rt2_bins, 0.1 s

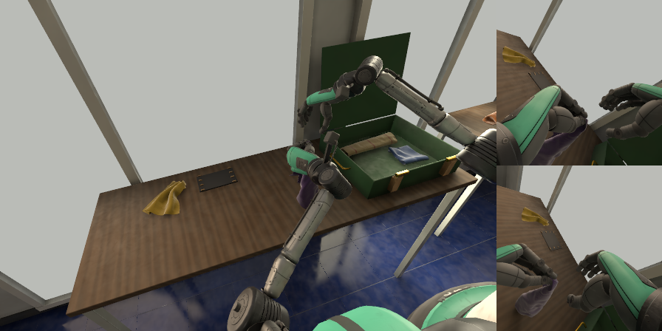R 627 -62 310, 8 5 -100, 82 56 10, 50, tips 15 14 124, 21 79 125, 4 79 125, -13 80 121, -28 82 109. L 593 -21 274, 76 -61 -22, -61 -79 7, 0, tips 13 -41 125, 22 -47 125, 3 -49 126, -12 -47 121, -28 -49 109. Base. Camera 56 294 700, 75 -18 -63, -29 -95 -8

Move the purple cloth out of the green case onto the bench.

0 128 127 129 128 128 128 123 128 128 128 128 128 128 128 128 128 128 128 128 128 128 128 128 129 129 132 123 123 255 128 128 128 128 128 128 128 128 128 128 128 128 128 128 128 128 128 128
